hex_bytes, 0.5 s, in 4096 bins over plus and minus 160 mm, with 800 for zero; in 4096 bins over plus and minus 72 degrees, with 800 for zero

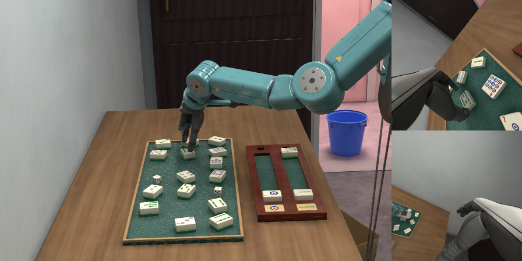R 151 33 1612, 0 100 0, -93 0 36, 96, tips 15 -12 123, 21 106 124, 4 106 125. L -48 571 1470, -20 98 -5, 25 0 -97, 33, tips 15 -14 124, 15 -79 126, 7 -44 74. Base. Camera 1424, -2 35 94, 100 5 0

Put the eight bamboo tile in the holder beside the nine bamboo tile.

80080080080080080000080080080080080080080080080082D7FF8EE800800800C898027B980180187A801800800800800800800
